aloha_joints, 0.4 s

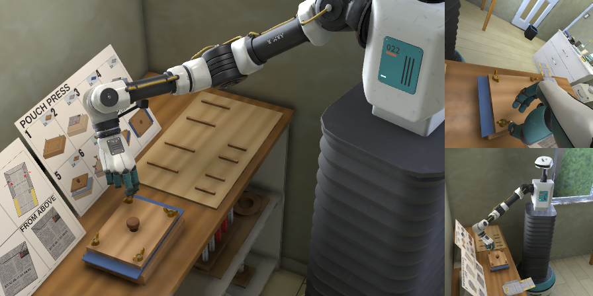R joints 23 48 62 80 -91 -86, 416 -503 903, 1 -1 -100, 39 92 0, 26, tips 15 27 124, 24 67 126, 7 67 125, -10 40 66, -22 39 60. Torso joints 442. Base. Camera 1147 476 2001, -57 -52 -63, -66 75 -1
[0.402, 0.839, 1.088, 1.393, -1.582, -1.505, 0.27, 0.015, 0.027, 0.124, 0.024, 0.067, 0.126, 0.007, 0.067, 0.125, -0.010, 0.040, 0.066, -0.022, 0.039, 0.060, 0.442, 0.000, 0.000, 0.000]

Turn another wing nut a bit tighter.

[0.423, 0.830, 1.045, 1.380, -1.612, -1.552, 0.26, 0.015, 0.027, 0.124, 0.024, 0.067, 0.126, 0.006, 0.067, 0.125, -0.010, 0.040, 0.066, -0.021, 0.039, 0.059, 0.442, 0.000, 0.000, 0.000]
